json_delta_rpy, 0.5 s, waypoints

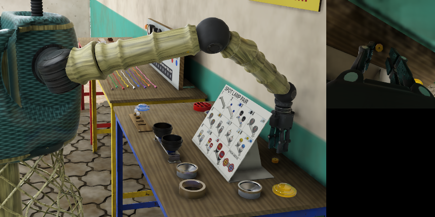R 898 -441 74, 0 0 -100, -5 -100 0, 41. Base. Camera -313 -1633 751, 46 83 -31, 88 -48 3

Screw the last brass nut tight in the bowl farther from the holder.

{"arm": {"position": {"x": -2.5, "y": 5.1, "z": -52.8}, "rotation": {"roll": 0.0, "pitch": -0.3, "yaw": 0.5}}}
